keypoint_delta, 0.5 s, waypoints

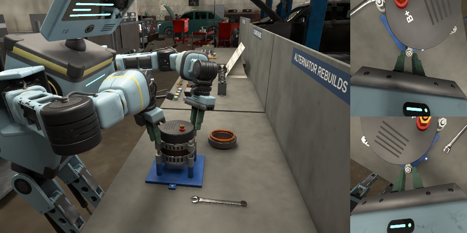R -75 396 769, 16 98 12, 62 -1 -78, 19. L 68 397 873, -17 98 -13, -63 0 78, 19. Base. Camera 1397, -1 38 92, 100 2 0

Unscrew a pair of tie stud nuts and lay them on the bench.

R495500531545500459472500446 L504499468531500554457501541
